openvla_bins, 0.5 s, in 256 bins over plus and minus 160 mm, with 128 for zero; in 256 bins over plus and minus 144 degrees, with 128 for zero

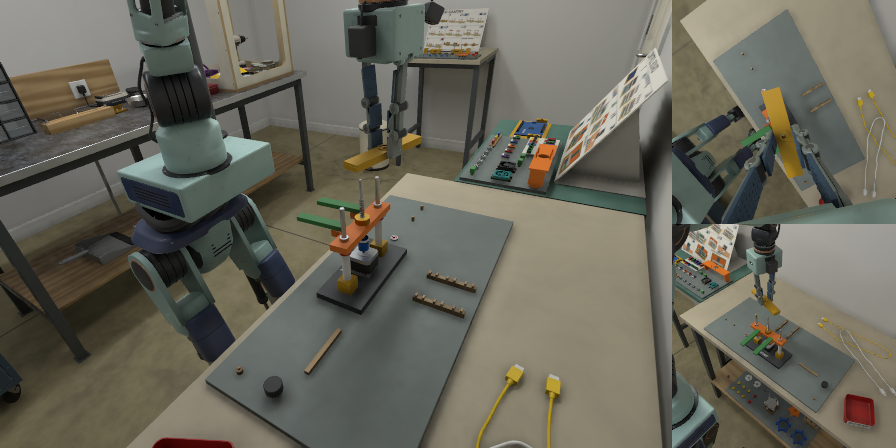R 76 -131 585, 8 84 54, 66 36 -66, 28. Base. Camera 475, -7 -84 -53

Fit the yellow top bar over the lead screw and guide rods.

100 152 130 127 118 121 2 128 128 128
